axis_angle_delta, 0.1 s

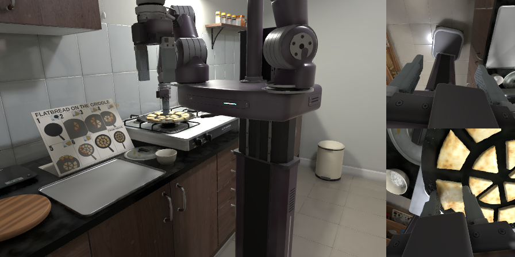R -93 -567 192, 8 10 -99, -67 -73 -13, 42. L 349 5 425, 0 0 -100, 0 -100 0, 94. Base. Camera 709 532 464, -64 -72 -26, -74 67 -4

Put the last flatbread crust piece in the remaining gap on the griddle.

right position: 0.0 0.0 0.0; gripper: 3.8
left position: 0.0 0.0 0.0; rotation: -0.90 0.43 0.03 0.1
base: 0.0 0.0 0.0
